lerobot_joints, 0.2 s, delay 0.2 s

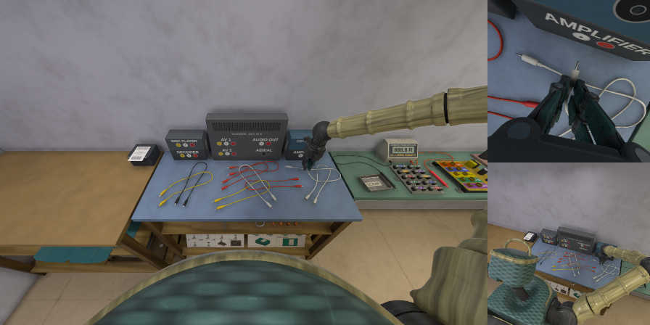R joints 125 46 30 109 -80 -48 48, 721 -337 54, 10 -1 -99, 0 -100 1, 11. Torso joints 582. Base. Head 0 46. Camera 131 -1 682, 70 0 -72, 0 -100 0
{"j1.pos": 125.0, "j2.pos": 45.6, "j3.pos": 29.6, "j4.pos": 108.6, "j5.pos": -80.0, "j6.pos": -48.4, "j7.pos": 48.1, "grip.pos": 10, "t1.pos": 582.4, "forward.pos": 0.0, "left.pos": 0.0, "turn_left.pos": 0.0, "pan.pos": -0.2, "tilt.pos": 45.9}

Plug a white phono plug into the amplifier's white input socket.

{"j1.pos": 124.4, "j2.pos": 44.9, "j3.pos": 30.0, "j4.pos": 107.6, "j5.pos": -79.4, "j6.pos": -48.4, "j7.pos": 47.7, "grip.pos": 0, "t1.pos": 582.4, "forward.pos": 0.1, "left.pos": 0.0, "turn_left.pos": 0.0, "pan.pos": -0.2, "tilt.pos": 45.9}
